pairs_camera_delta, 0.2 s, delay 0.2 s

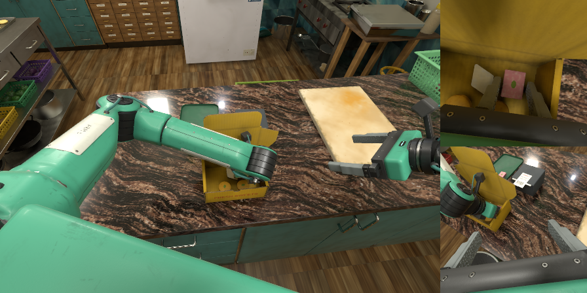R 299 13 500, -53 -2 85, 73 -53 44, 110. L 92 87 734, -4 21 98, 100 -8 6, 42. Base. Head 17 51. Camera 1571, 0 -63 -78

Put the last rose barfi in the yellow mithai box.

R: position x=+0 y=+0 z=+0 rotation rx=+0.0 ry=+0.1 rz=+0.0 | L: position x=-1 y=-2 z=-2 | base forward=+0 left=+0 turn_left=+0.0
